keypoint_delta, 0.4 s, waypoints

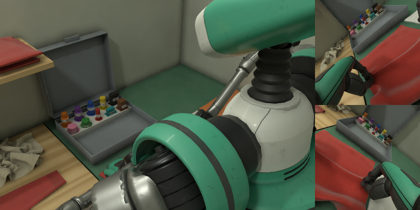R 50 765 813, -7 100 -2, -69 -3 73, 0, tips 15 44 121, 24 45 124, 4 53 123, -10 43 56, -22 42 51. L -100 766 676, 1 100 6, 64 3 -77, 0, tips 15 -39 122, 23 -44 123, 8 -53 124, -10 -43 56, -22 -42 51. Base. Camera 789, 0 56 83, 100 0 0

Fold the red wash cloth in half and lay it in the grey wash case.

R500491501t504522488i493487493m501490495r499499500l500500500 L500490500504500497498500504t504473487i495512493m496515492r499500500l500500500 B500500500
